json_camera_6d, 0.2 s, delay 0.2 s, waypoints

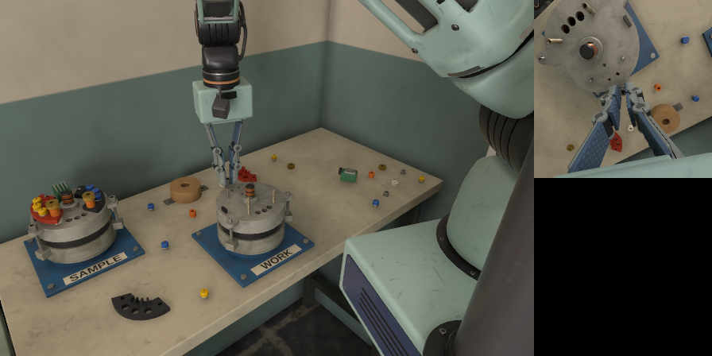R -78 -9 767, 0 86 51, -94 17 -28, 10. Base. Camera 513, 0 -86 -52
{"arm": {"position": [-0.078, -0.009, 0.767], "rotation": [0.330, 0.484, -0.810, -0.944, 0.172, -0.281], "gripper": 0.010}, "base": [0.000, 0.000, 0.000]}

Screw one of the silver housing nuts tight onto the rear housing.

{"arm": {"position": [-0.078, -0.010, 0.766], "rotation": [0.337, 0.482, -0.808, -0.941, 0.174, -0.289], "gripper": 0.018}, "base": [0.000, 0.000, 0.000]}
